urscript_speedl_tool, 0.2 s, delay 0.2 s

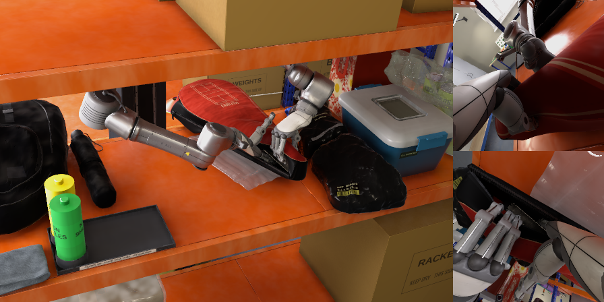R 202 919 1511, 77 -30 56, 24 96 18, 104, tips 9 -10 133, 29 155 104, 5 166 110, -19 157 105. L 224 957 1430, 4 98 -17, 83 6 55, 20, tips 13 -19 134, 25 -59 134, 8 -53 137, -11 -66 132. Base. Camera 1064, 3 55 83, 100 -5 0

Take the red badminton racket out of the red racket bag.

speedl(in_tool([0.001, -0.002, -0.013, 0.00, 0.00, 0.00]), a=5) # right
rq_move(0) # right
set_thumb([0.000, 0.000, 0.000]) # right
set_index([0.000, 0.000, 0.000]) # right
set_middle([0.000, 0.000, 0.000]) # right
set_ring([0.000, 0.000, 0.000]) # right
speedl(in_tool([0.001, -0.018, 0.016, -0.01, 0.00, -0.01]), a=5) # left
rq_move(0) # left
set_thumb([-0.013, 0.152, -0.044]) # left
set_index([-0.011, -0.134, -0.039]) # left
set_middle([-0.012, -0.151, -0.047]) # left
set_ring([0.000, -0.136, -0.042]) # left
set_base([0.000, 0.000, 0.00])
